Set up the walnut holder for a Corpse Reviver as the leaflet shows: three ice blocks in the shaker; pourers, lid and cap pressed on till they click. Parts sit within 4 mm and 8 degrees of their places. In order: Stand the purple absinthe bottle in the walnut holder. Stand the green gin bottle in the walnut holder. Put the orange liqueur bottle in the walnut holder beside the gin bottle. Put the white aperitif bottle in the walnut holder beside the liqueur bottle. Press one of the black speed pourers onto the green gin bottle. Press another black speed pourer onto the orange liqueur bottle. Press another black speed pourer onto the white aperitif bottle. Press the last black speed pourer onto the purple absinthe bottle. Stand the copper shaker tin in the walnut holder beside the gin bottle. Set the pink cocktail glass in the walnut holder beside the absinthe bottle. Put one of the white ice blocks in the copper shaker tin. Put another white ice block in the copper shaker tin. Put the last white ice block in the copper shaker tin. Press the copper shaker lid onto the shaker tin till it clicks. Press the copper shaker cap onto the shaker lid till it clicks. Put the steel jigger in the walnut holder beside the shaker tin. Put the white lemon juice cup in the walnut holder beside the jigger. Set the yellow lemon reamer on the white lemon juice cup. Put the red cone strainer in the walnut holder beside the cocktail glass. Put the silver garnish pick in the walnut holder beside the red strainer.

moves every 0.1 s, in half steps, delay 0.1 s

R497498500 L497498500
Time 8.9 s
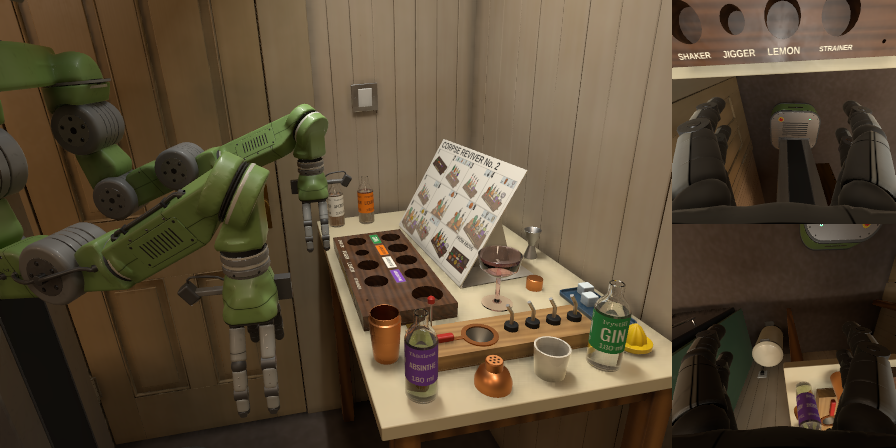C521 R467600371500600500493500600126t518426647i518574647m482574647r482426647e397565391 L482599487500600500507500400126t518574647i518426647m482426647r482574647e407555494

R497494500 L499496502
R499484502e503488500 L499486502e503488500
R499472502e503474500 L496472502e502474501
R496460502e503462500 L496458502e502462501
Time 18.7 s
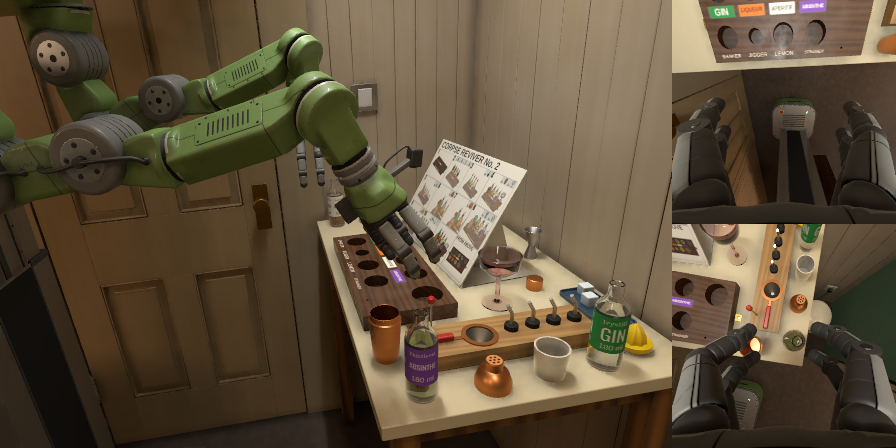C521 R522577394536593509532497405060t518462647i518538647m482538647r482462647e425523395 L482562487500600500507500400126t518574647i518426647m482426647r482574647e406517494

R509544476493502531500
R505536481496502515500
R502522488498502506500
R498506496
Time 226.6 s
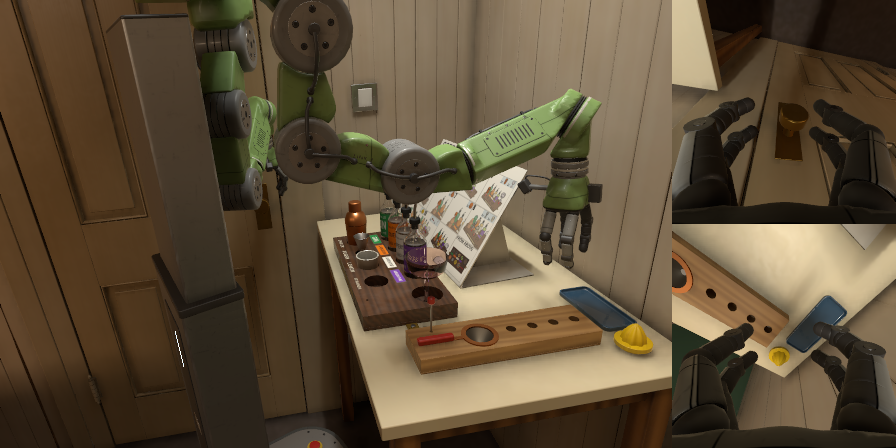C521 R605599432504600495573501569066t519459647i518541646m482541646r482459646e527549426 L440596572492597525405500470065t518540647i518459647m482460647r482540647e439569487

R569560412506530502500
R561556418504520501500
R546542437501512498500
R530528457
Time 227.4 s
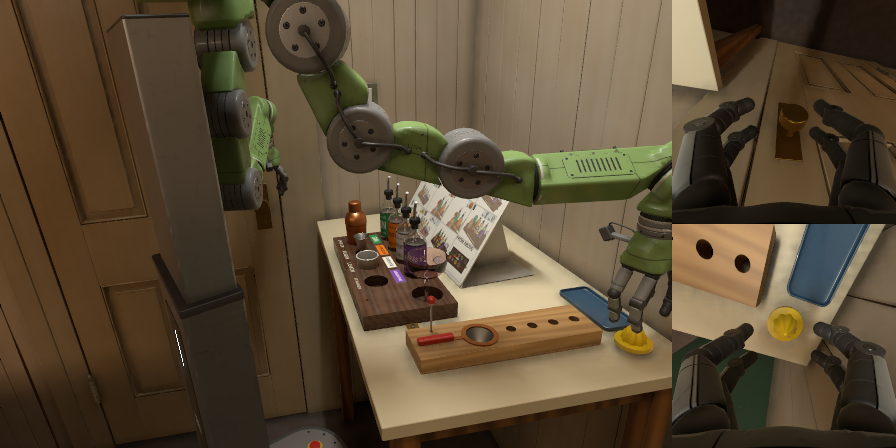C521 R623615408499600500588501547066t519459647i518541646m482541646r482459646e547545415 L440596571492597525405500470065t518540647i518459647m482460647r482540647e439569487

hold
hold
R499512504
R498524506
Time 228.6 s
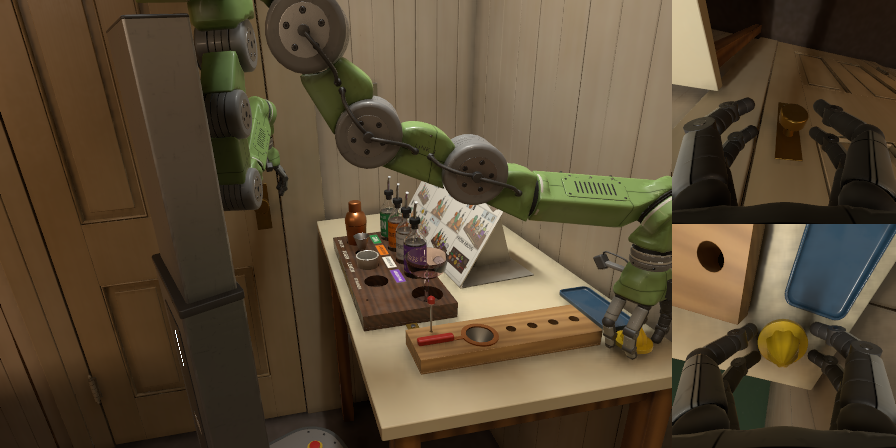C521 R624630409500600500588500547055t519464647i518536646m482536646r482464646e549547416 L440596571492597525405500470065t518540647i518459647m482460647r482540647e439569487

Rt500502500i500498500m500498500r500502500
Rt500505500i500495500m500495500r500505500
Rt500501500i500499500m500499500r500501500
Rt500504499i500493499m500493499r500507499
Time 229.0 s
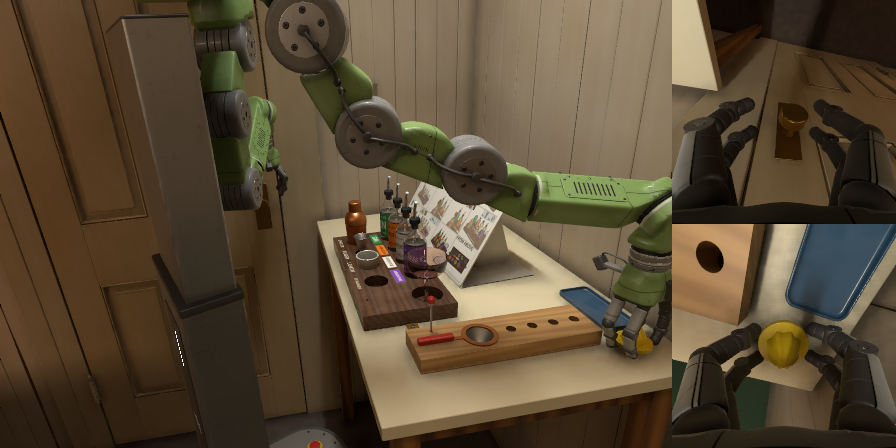C521 R624630409500600500588500547047t519469647i518532646m482532646r482468646e549548416 L440596571492597525405500470065t518540647i518459647m482460647r482540647e439569487

Rt500502500i500498500m500498500r500502500
Ri500497500m500497500r500503500
Rt500505499i500493499m500493499r500508499
Rt500509498i500487497m500487497r500513497
Ri500487497r500513497
R497494500
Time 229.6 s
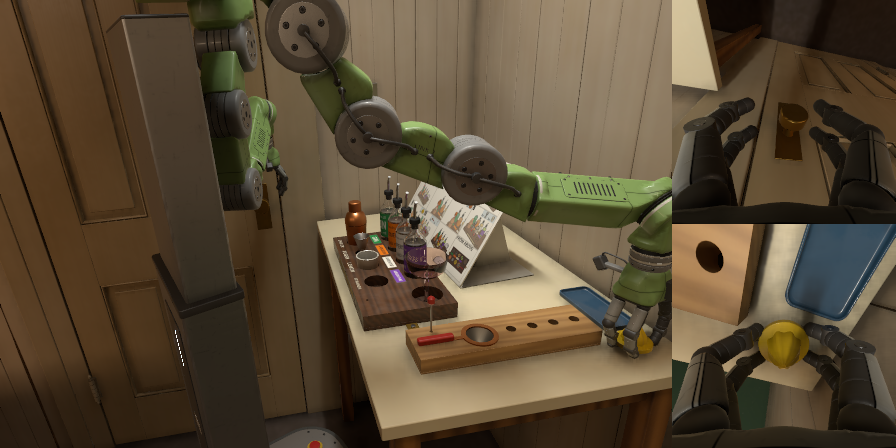C521 R624630409500600500588500547043t519471646i518529646m482529646r482470646e549548416 L440596571492597525405500470065t518540647i518459647m482460647r482540647e439569487

R497476500i500489498
R497456503t499506499i500490498m500490498r500510498
R491432511i500491498m500491498
R486414520502502501500i500492498m500492498r500509498
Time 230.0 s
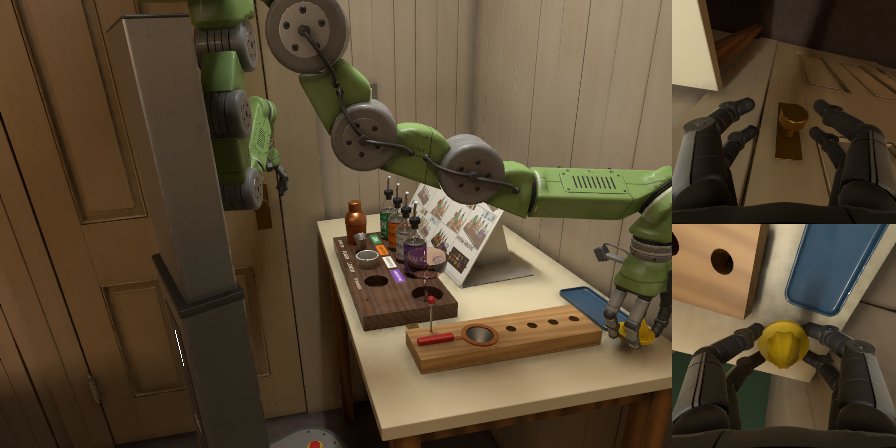C521 R624624409500600500588500547043t519471646i518529646m482529646r482470646e548547416 L440596571492597525405500470065t518540647i518459647m482460647r482540647e439569487

R475404537503504503500t500505499e479488514
R466400555506506505500m500492499r500508499e475484518 Le500504503
R455404572509510505500e470482522
R447412581509516505500e464476525 Le500506503
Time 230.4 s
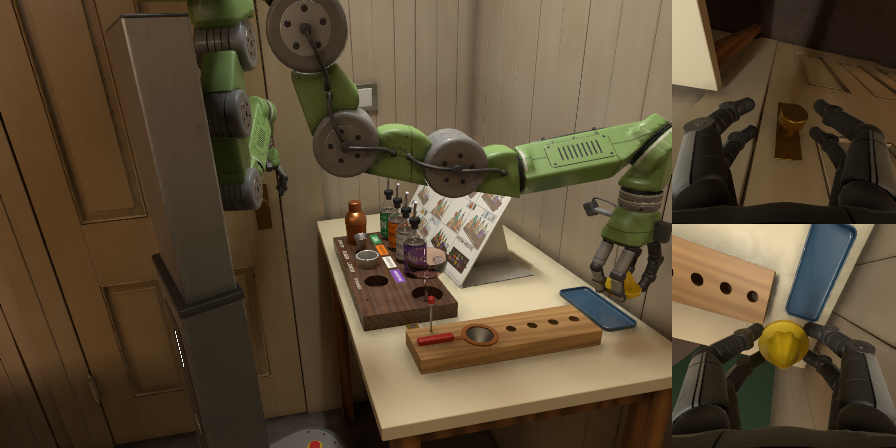C521 R618604418499600503590499544043t519471646i518529646m482529646r482470646e542545419 L440596571492597525405500470065t518540647i518459647m482460647r482540647e439570487

R441422589511518506500
R435430594511520506500
R432436597511522506500i500493499m500493498r500508498
R429444597511522506500i500494499
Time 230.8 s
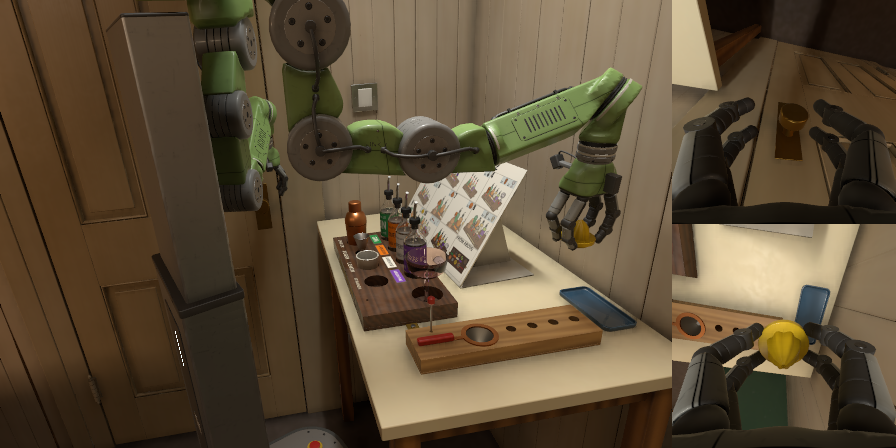C521 R604586440498599511596499529043t519470646i518529646m482529646r482470647e530538425 L440596572492597525405500470065t518540647i518459647m482460647r482540647e439570488

R426448597512522504500t500504499m500494498r500507498e448482520
R422454596512522504500m500494499e449498518
R419458594509522505500i500493499m500493499e452508515
R416462591507522503500t499506498i500492498m500492498r500509498e453514514
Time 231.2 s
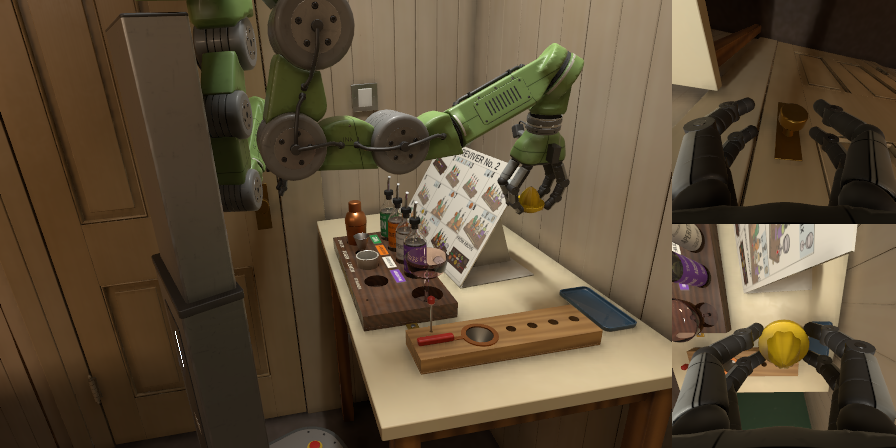C521 R590577458499599517599499515043t519470646i518530646m482530646r482470646e521537428 L440596572492597525405500470065t518540647i518459647m482460647r482540647e439570488

R411466590506522502500i500491498m500491498r500510498e453520514 Le500502503
R406470588505524504500e453518511 Le500498500
R398476585503524503500t500507499i500489498m500489498r500511498e452514508 Le500496500
R393482581500522503500i500488497m500488497r500512497e455512505 Le500496500
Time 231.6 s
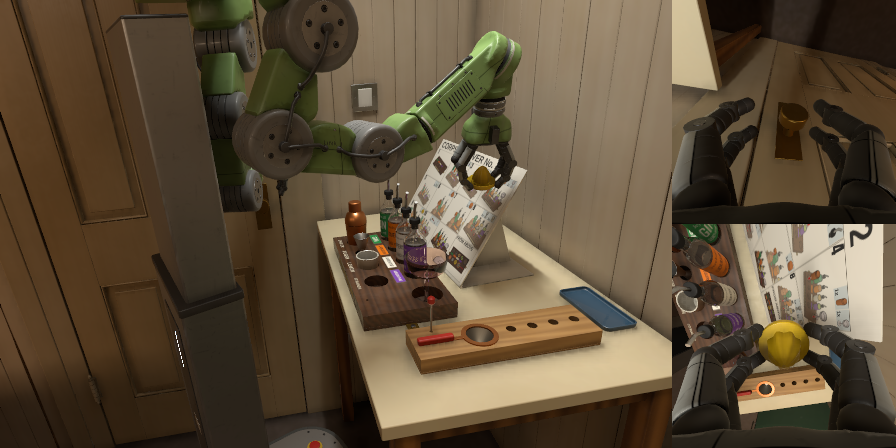C521 R571570477502598520600499498043t518471646i518530646m482530646r482470646e510541431 L440596572492597525405500470065t518540647i518459647m482460647r482540647e439571488

R388490574497522503500t500508498e459506503
R385496569496522505500i500489497e460504501
R381504561495522503500t500507498i500491498m500491498r500510498e464500497
R378512553492524504500t500506499r500509498e467500496
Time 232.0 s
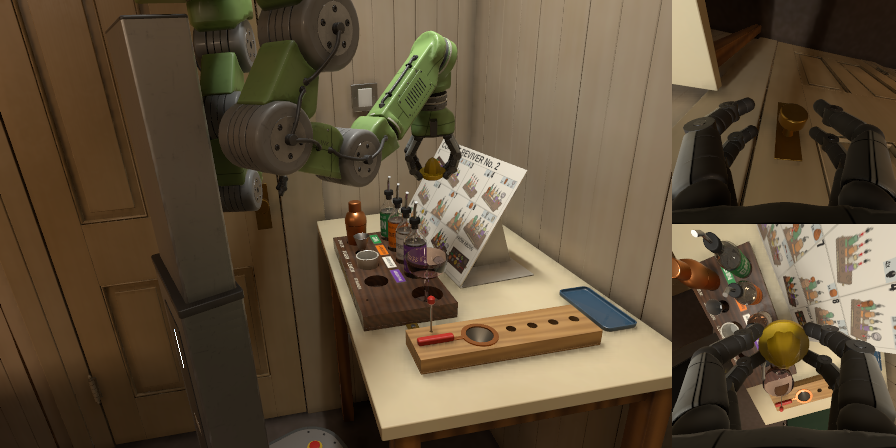C521 R548568492504598517598499482042t519471646i518529646m482529646r482470646e501543432 L440596572492597525405500470065t518540647i518459647m482460647r482540647e439570488

R378522543491524505500e471502495
R380534531491524505500e476502491
R391554514491524505500i500492498m500492498e478510482
R408574500491526508500e480522476 Le500500500
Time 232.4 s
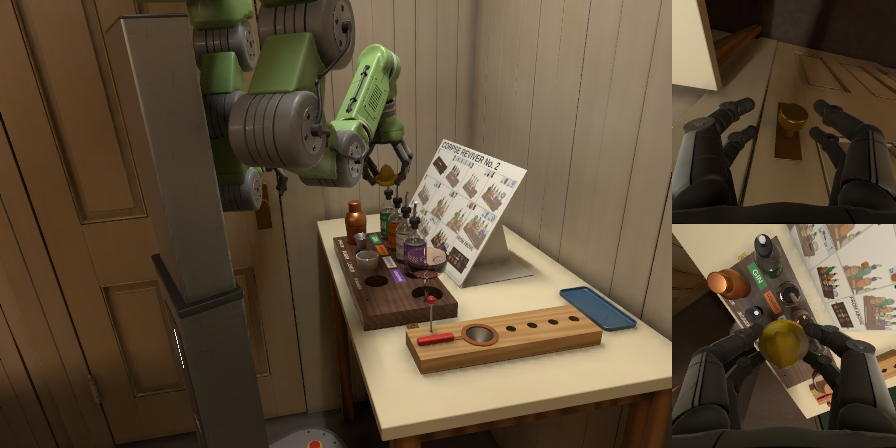C521 R523574501505599509593498464043t519471646i518529646m482529646r482470646e494543430 L440596572492597525405500470065t518540647i518459647m482460647r482540647e439570488

R437596480491524508500e485534467 Le500498500
R464610465492520507500e487536459 Le500496500
R486614460493514505500
R499606463497510503500
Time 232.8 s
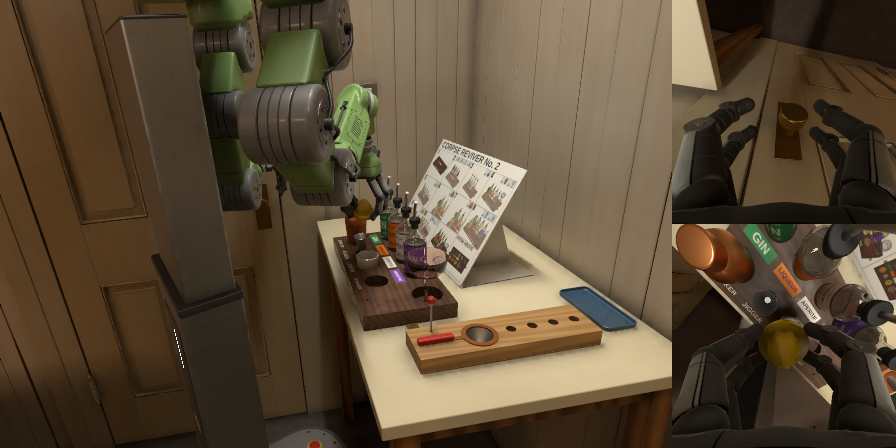C521 R511595496502600501586499450043t519471646i518529646m482529646r482470646e491549424 L440596572492597525405500470065t518540647i518459647m482460647r482540647e439570488

R504584473499504502500
R502556481
R499526492500500500500
hold
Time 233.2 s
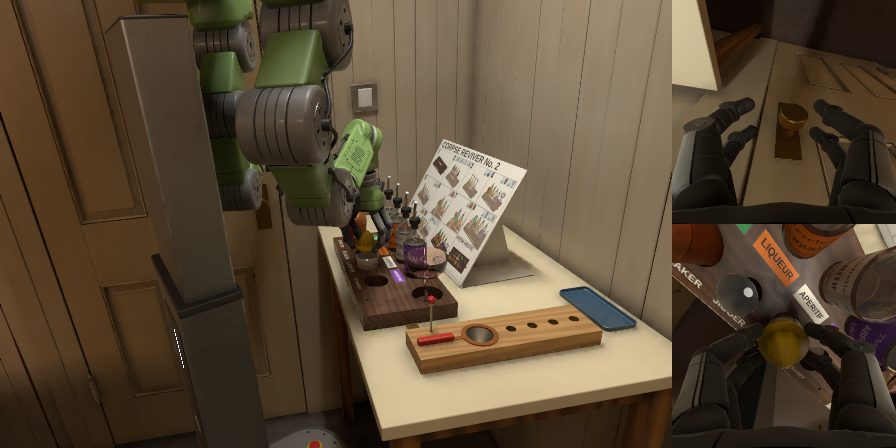C521 R511611491500600500585500447043t519471646i518530646m482529646r482470646e489555418 L440596572492597525405500470065t518540647i518459647m482460647r482540647e439570488

R500500500
hold
Re498492499 Le499488494
R501506496
R499514494502500501500
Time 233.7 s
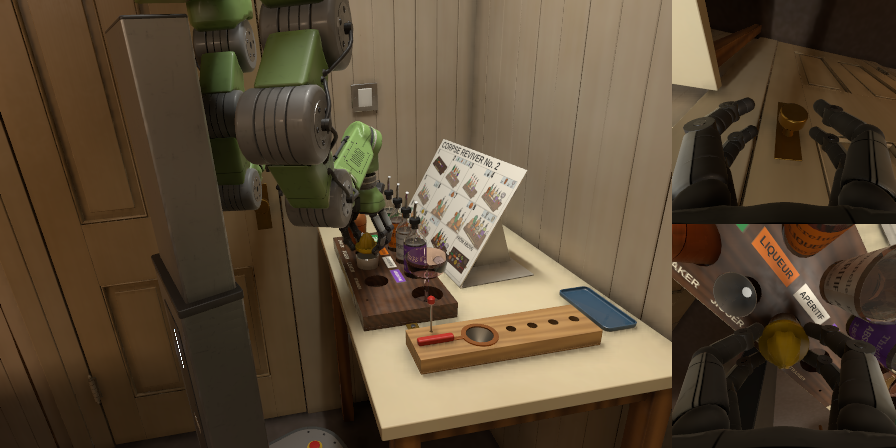C521 R511611491500600500585500447043t519471646i518530646m482529646r482470646e489555417 L440596572492597525405500470065t518540647i518459647m482460647r482540647e439569487

R499518494
R500514497
R500510500
R500510500
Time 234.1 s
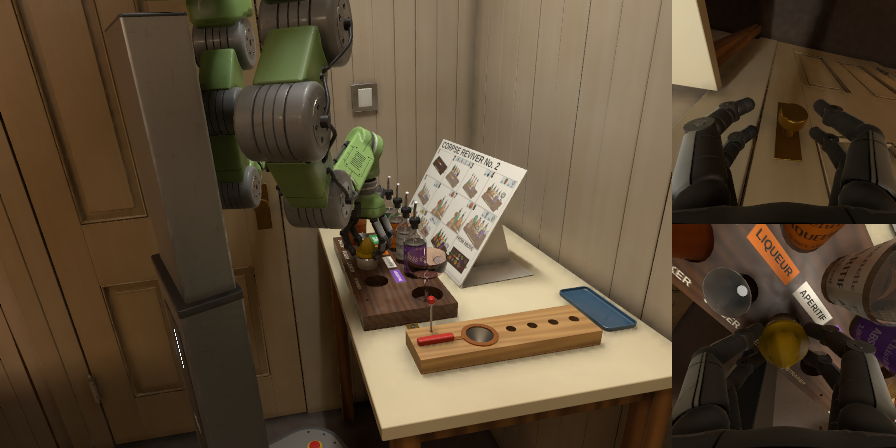C521 R511614490500600500585500447043t519471646i518530646m482529646r482470646e489556416 L440596572492597525405500470065t518540647i518459647m482460647r482540647e438568487

hold
R498504499
hold
hold
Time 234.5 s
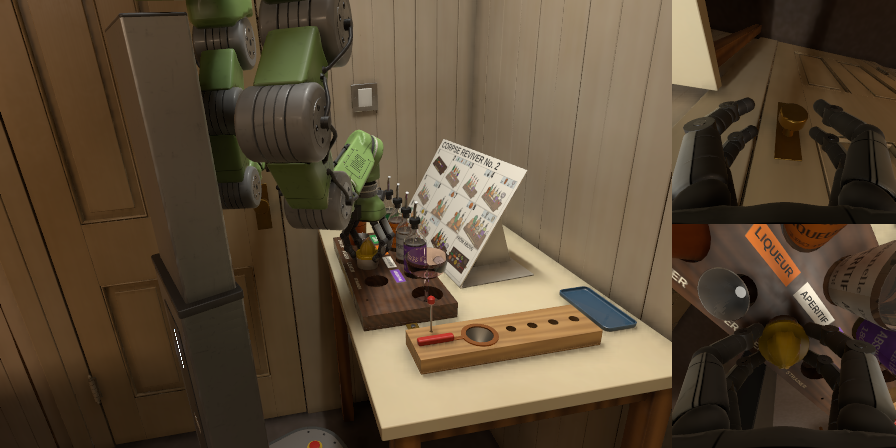C521 R511616490500600500585500447043t519471646i518529646m482529646r482470646e489556416 L440596572492597525405500470065t518540647i518459647m482460647r482540647e438568487

Rt500504499i500494499m500494499r500506499
R501500498500502500500t500501500i500498500m500498500r500502500
Rt500499500i500501500m500501500r500499500
R500502500500502500500t500499500i500501500m500501500r500499500
Rt500498500i500502500m500502500r500498500
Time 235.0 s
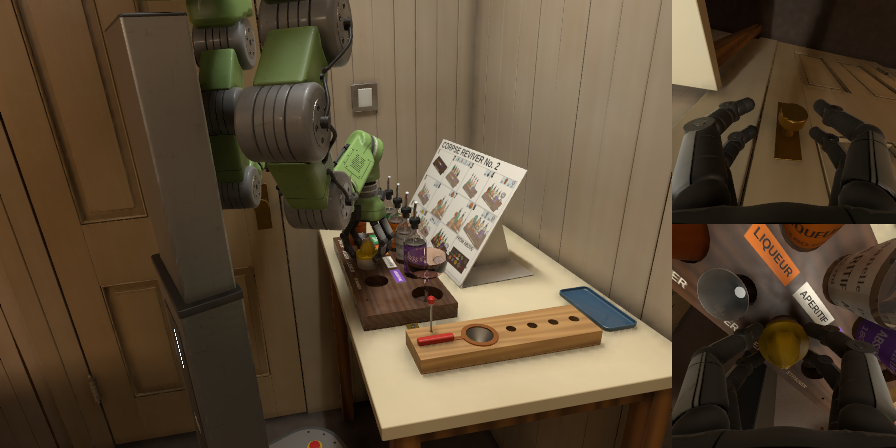C521 R511616490500600500584500446045t519470646i518531646m482531646r482469646e489556416 L440596572492597525405500470065t518540647i518459647m482460647r482540647e438568487

R498498499t500498500i500502500m500502500r500498500
R500480497t500493500i500506500m500506500r500494500
R500458500500498500500t500490500i500510500m500510500r500490500
R500432500r500492500
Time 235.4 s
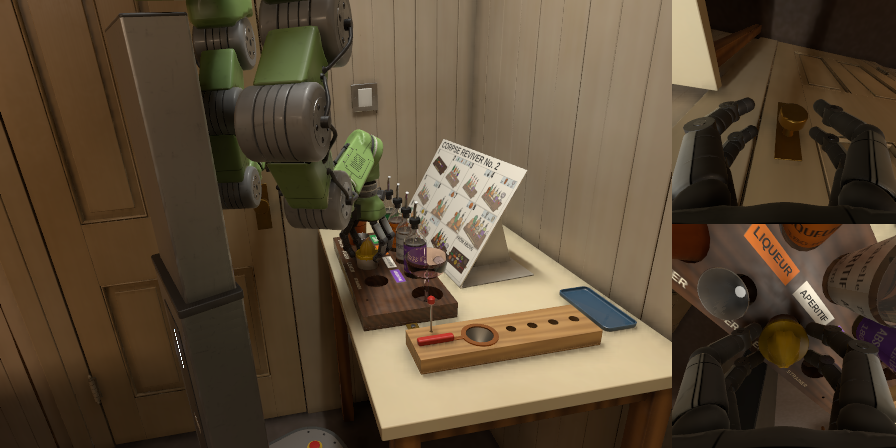C521 R511613490500600500584500446053t519465646i518534646m482534646r482465646e489555416 L440596572492597525405500470065t518540647i518459647m482460647r482540647e438568487

R501418498500498500500t499504500i500496500m500496500r500504500
R500426500t499512500i500488500m500488500r500512500
R500448500
R500472500t500512500i500488500m500488500r500512500
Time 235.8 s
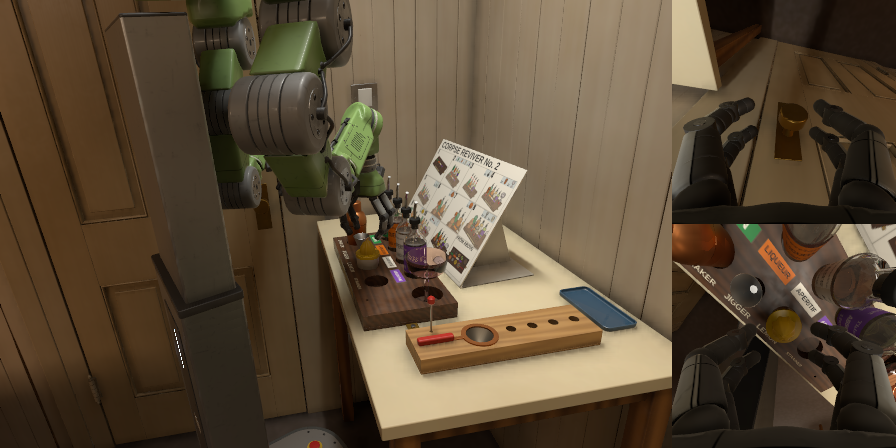C521 R511599490500600501585501447054t518465647i518535646m482535646r482465646e489550417 L440596572492597525405500470065t518540647i518459647m482460647r482540647e438568487

Rt500505500i500496500m500496500r500505500
Rt500504499i500494499m500494499r500506499
Rt500502500i500499500m500499500r500501500
R500500497t500505500i500496500m500496500r500504500
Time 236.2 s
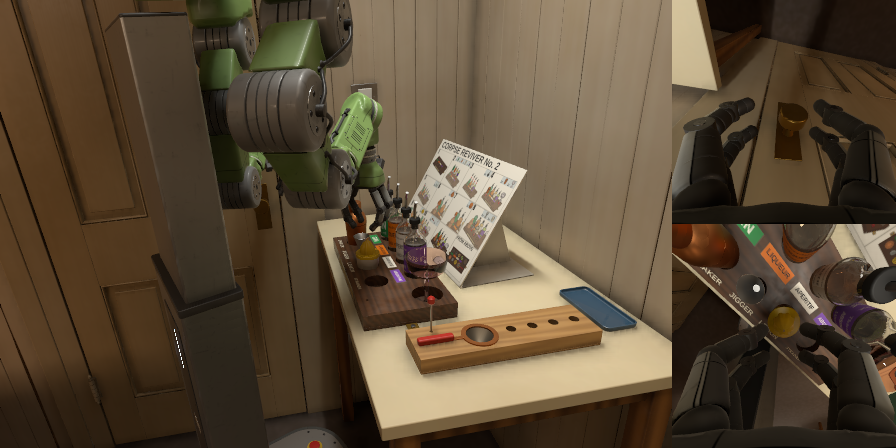C521 R512596490500600500585500447032t518476646i518524646m482524646r482476646e489548418 L440596572492597525405500470065t518540647i518459647m482460647r482540647e438568487

Rt500504501i500497501m500497501r500503501
Ri500496500r500504500
Rt500502499i500496499m500497499r500504499
Rt500500499i500498500m500498500r500502500 B494500494
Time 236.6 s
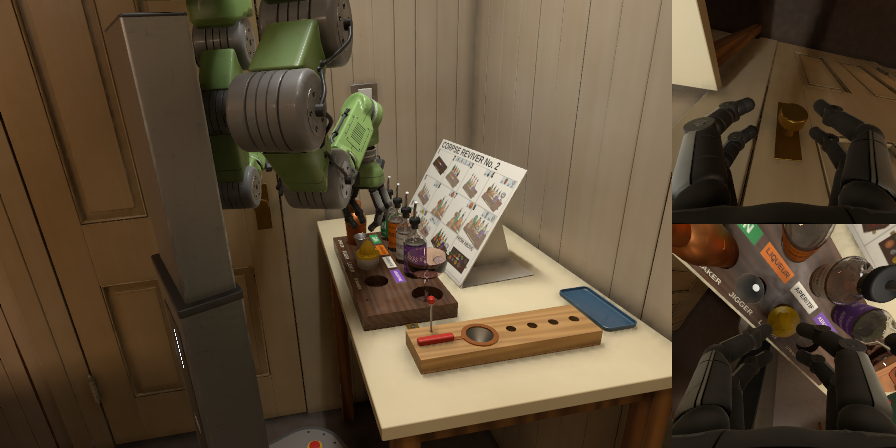C521 R512596490500600500585500447025t518480647i518521646m482521647r482479646e489548417 L440596572492597525405500470065t518540647i518459647m482460647r482540647e438568487

B482500482
Rt500499501 B469499470
B458499459
B449500451
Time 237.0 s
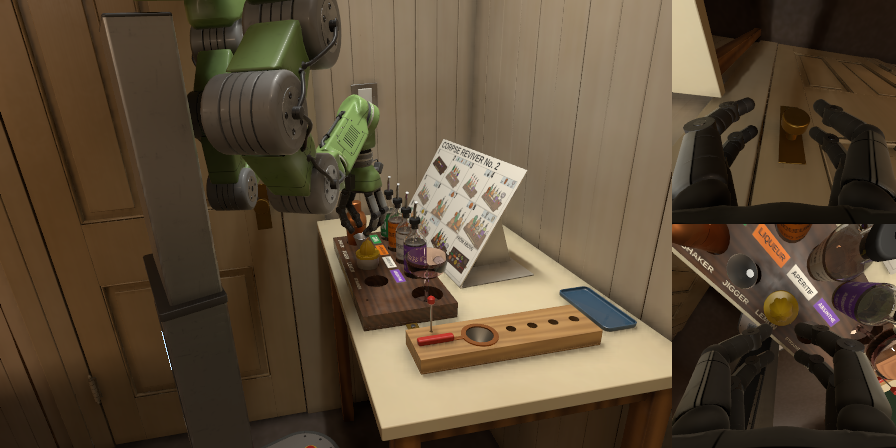C521 R507596482499600500581501442024t518480646i518520646m482520646r482480647e482548412 L441596568493597525403499476065t518540647i518459647m482460647r482540647e434568484

B443501445
B441501442
B441501441
B445500445
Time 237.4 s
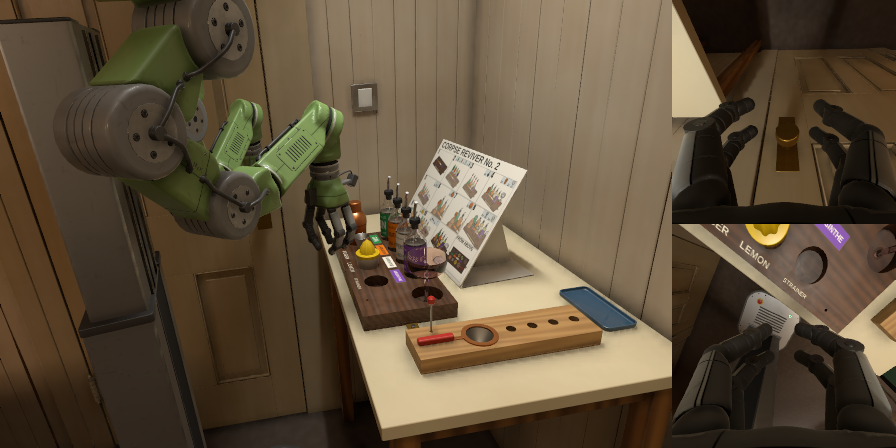C521 R485596456500600501569501428024t518480647i518520646m482520647r482480647e446548392 L436596553498597526400500494065t518540647i518459647m482460647r482540647e414568472

B450500451
B459500459
B470500469
B481500481
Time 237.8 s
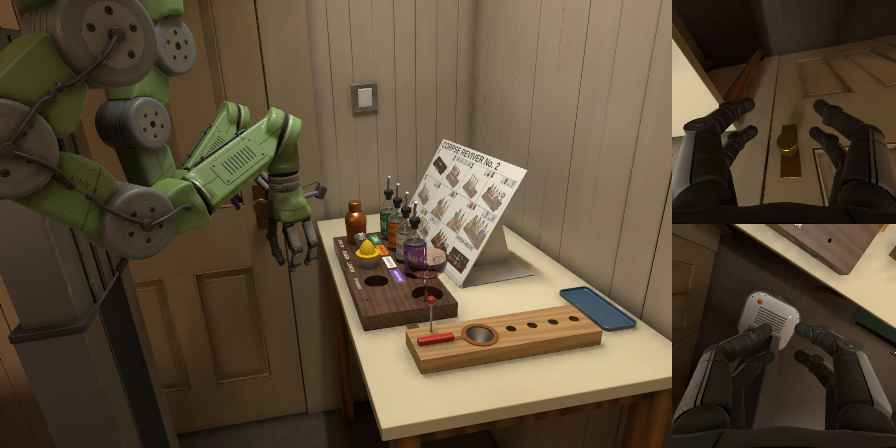C521 R469596443501600501559500420024t518480647i518520646m482520647r482480647e423548384 L432596545502597526400500507065t518540647i518459647m482460647r482540647e401568468

hold
hold
hold
hold
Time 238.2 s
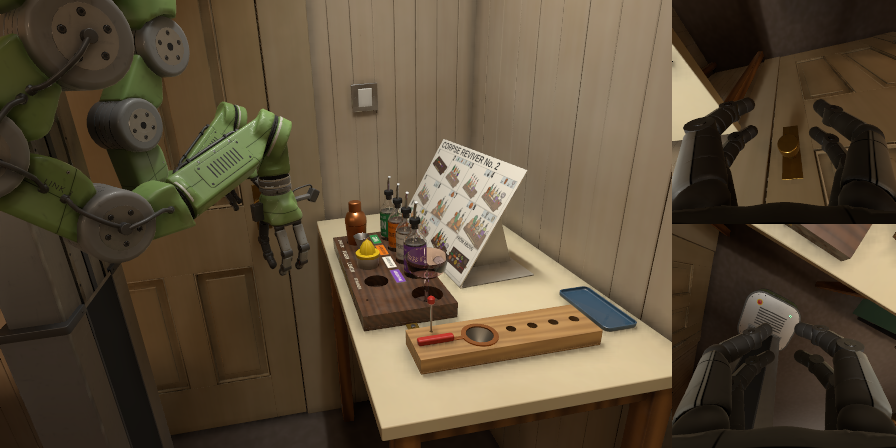C521 R469596443500600500558500419024t518480647i518520646m482520647r482480647e420548384 L433596545502597526400500508065t518540647i518459647m482460647r482540647e400568467

hold
hold
hold
hold
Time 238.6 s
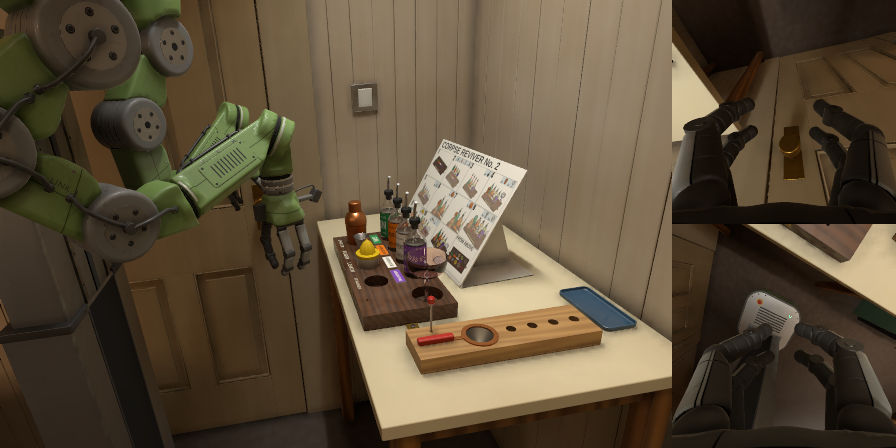C521 R468596442500600501558500419024t518480647i518520646m482520647r482480647e420548384 L433596545502597526400500508065t518540647i518459647m482460647r482540647e400568467

R502500501
hold
R507500498
R521500494
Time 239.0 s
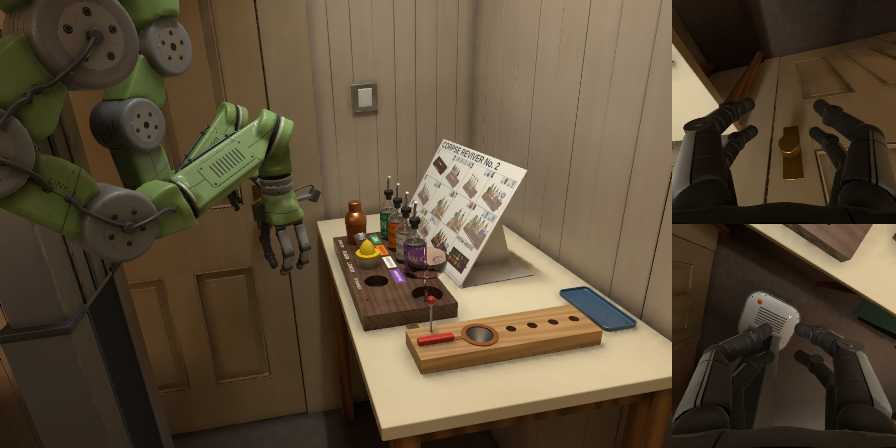C521 R468596442500600500559500419024t518480647i518520646m482520647r482480647e420548384 L433596545502597526400500508065t518540647i518459647m482460647r482540647e400568467

R541500487500502500500
R569500481500508500500
R593500477500514500500
R610500476498520499500
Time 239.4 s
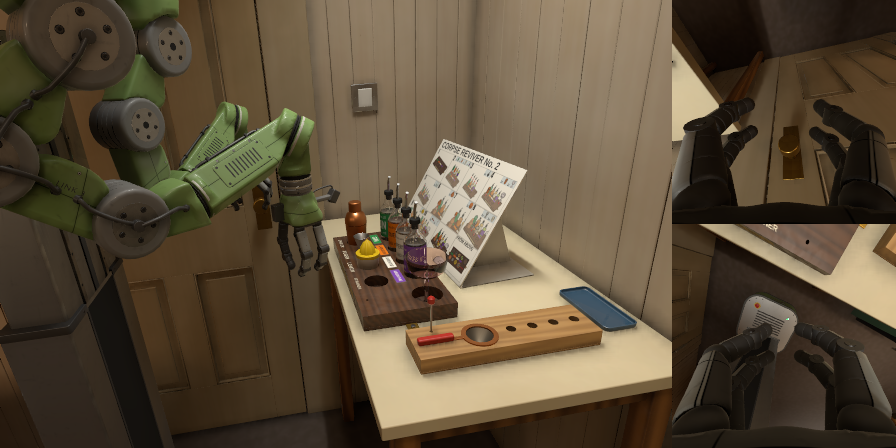C521 R483596439499600501554501416024t518480647i518520646m482520647r482480647e426548390 L433596545502597526400500508065t518540647i518459647m482460647r482540647e400568467

R617500473498524499500e567502538
R619500470500524497500e573504533 Le502502501
R618502469500522497500e580500528 Le500498500
R618500469500522497500e585492525
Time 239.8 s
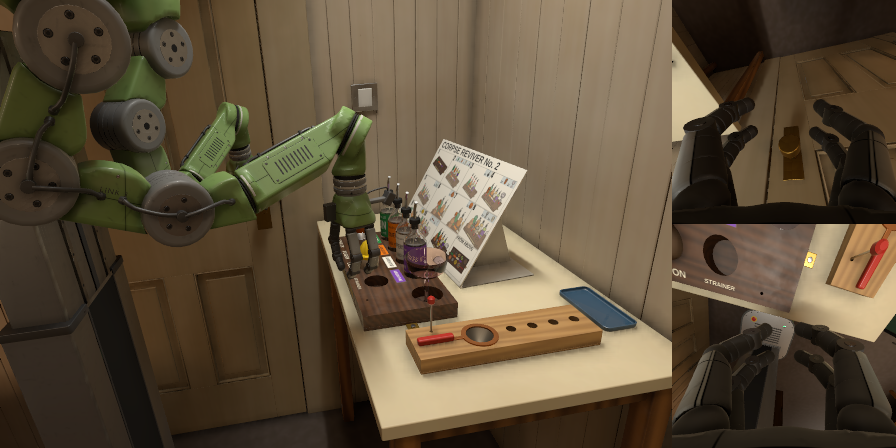C521 R508597433499600500539501408024t518480647i518520646m482520647r482480647e442548397 L433596545502597526400500508065t518540647i518459647m482460647r482540647e400568467

R618500469500524497500
R617502466500524497500
R614508464500522497500
R604518460500520497500
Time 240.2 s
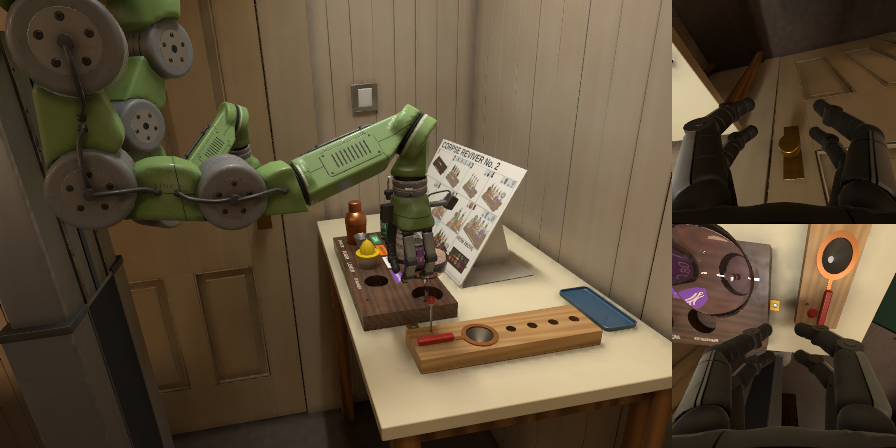C521 R530597427498600500525501403024t518480647i518520646m482520647r482480647e457545400 L433596545502597526400500508065t518540647i518459647m482460647r482540647e400569467

R588530455500516497500
R559548450500510497500
R530558450501506496500
R510552459
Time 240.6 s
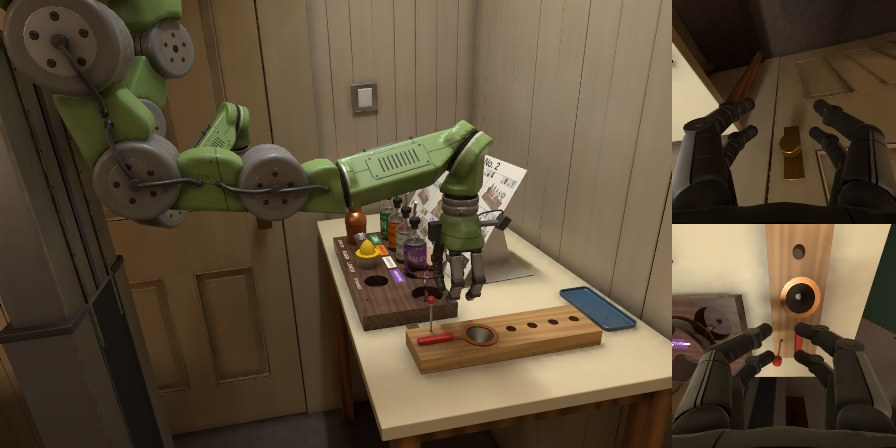C521 R547606418498600500515501401024t518480647i518520646m482520647r482480647e472542399 L433596545502597526400500508065t518540647i518459647m482460647r482540647e400569467

R500534472
R496518486
R497506497498500499500
R499500502
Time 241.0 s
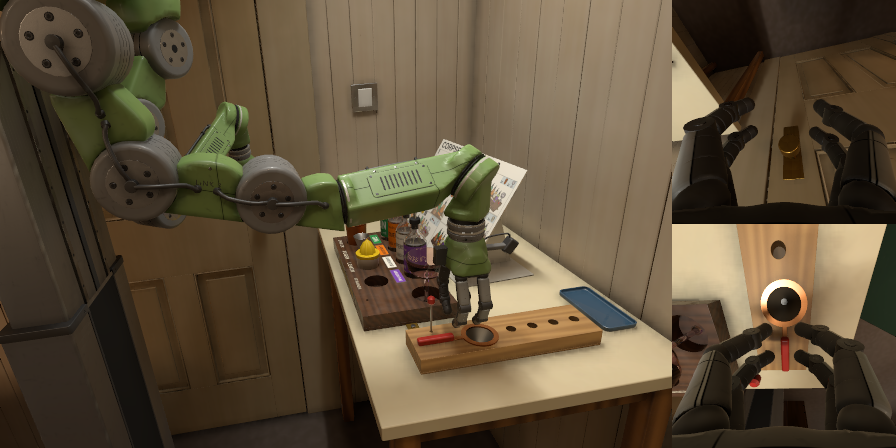C521 R548612413499600501514501401024t518480647i518520646m482520647r482480647e472546397 L433596545502597526400500508065t518540647i518459647m482460647r482540647e400569467

hold
R497502500
R496512499
R494526498
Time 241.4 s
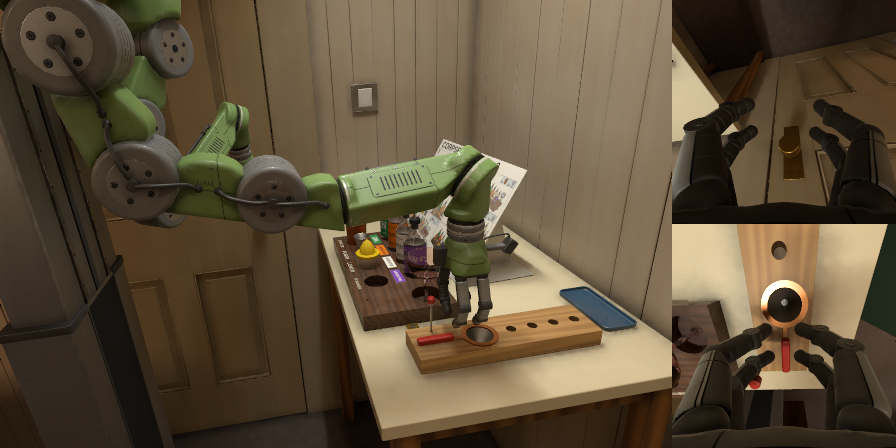C521 R548613413500600500514500401024t518480647i518520646m482520647r482480647e472546397 L433596545502597526400500508065t518540647i518459647m482460647r482540647e400569467

R497534497498502499500
R498534499t500505500i500496500m500496500r500504500
R498528499t500506500i500495500m500495500r500505500
R497520500t500506500m500495500r500505500
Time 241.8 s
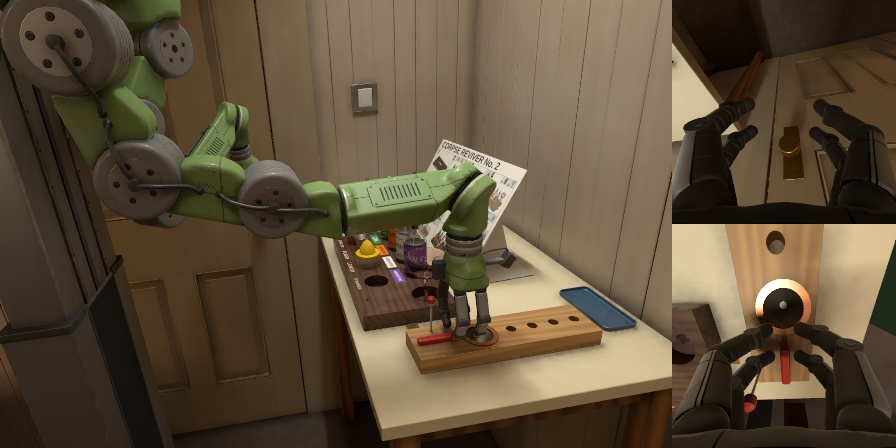C521 R547620413500600499513499401020t518482647i518518647m482518647r482482647e472548397 L433596545502597526400500508065t518540647i518459647m482460647r482540647e400569467

Rt500506500i500495500m500495500r500505500
R496502499t500505500i500495500m500495500r500505500
Ri500495500m500500499r500505500
Rt500502499i500497499m500496499r500503499
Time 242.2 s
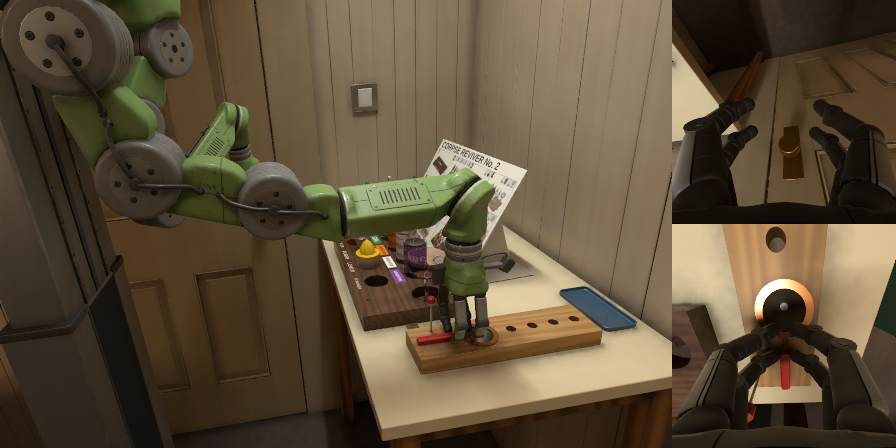C521 R547621413500600499513499401008t518489647i518513647m482515647r482487647e472549397 L433596545502597526400500508065t518540647i518459647m482460647r482540647e400569467

Rt500511494i500484492m500481491r500517491
R498498499t500518489i500474484m500469484r500528483
R498484499t500518490i500475485m500469483r500529483
R498468499t500516491i500477486m500469482r500530483
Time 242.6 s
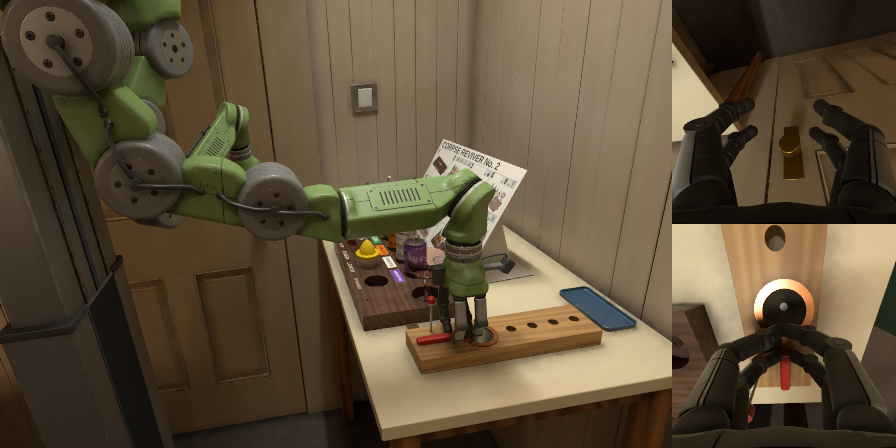C521 R547621413500600499513499401000t518495644i518505643m482513646r482489645e472548397 L433596545502597526400500508065t518540647i518459647m482460647r482540647e400569467

R496460499t500518489i500475484m500466479r500533480
R497456500500498500500
R496448502500496500500m500466480e499494502 Le500498500
R489438507500490500500i500474484
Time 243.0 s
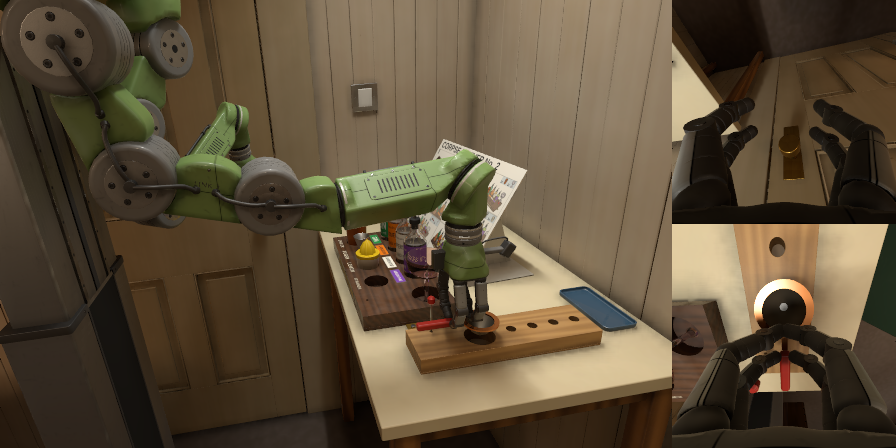C521 R547613413500600499514499401000t518495643i518505643m482513646r482489645e471547397 L433596545502597526400500508065t518540647i518459647m482460647r482540647e400569467

R475420516500472500500t500514492i500480488m500470484r500528484
R455410528500450500500t500507496i500489494m500479490r500520490
R435418542500434503500t500500499i500498499m500489496r500510496
R422434555500426503500t500494501i500506502m500496499r500503499
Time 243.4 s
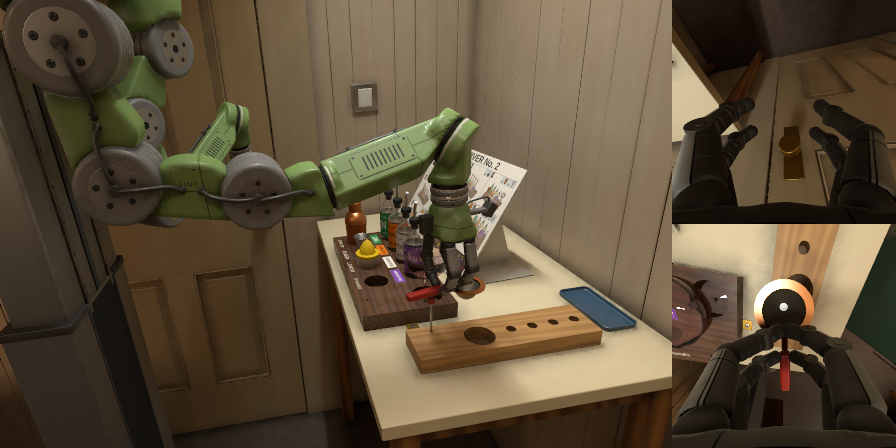C521 R541596417501600500539499408000t518495644i518505643m482513646r482489646e467544398 L433596545502597526400500508065t518540647i518459647m482460647r482540647e400568467

R418452567499422502500i500506502r500503499e453500516 Le500498500
R421470575499422502500t500498501i500504501m500494498r500505498e458504520
R428494583499420504500t500510495i500486493m500479490r500521490e467510522 Le500496500
R436518589499420504500t500521489i500472483m500466480r500533480e476520527 Le500496500
